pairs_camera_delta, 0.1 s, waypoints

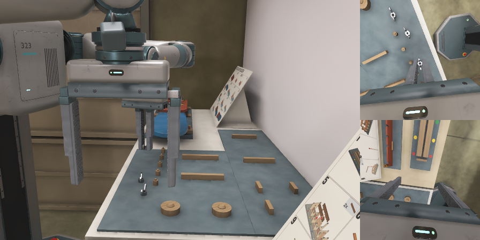R -82 81 431, -1 97 24, -100 -2 2, 128. L -105 78 893, -1 97 23, -95 -8 29, 15. Base. Camera 360, 2 -97 -24

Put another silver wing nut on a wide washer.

R: position x=+0 y=+0 z=+0 rotation rx=-0.1 ry=+0.0 rz=+0.0 | L: position x=+13 y=-25 z=+71 rotation rx=+0.7 ry=-8.7 rz=-2.1 grip=-15 | base forward=+0 left=+0 turn_left=+0.0
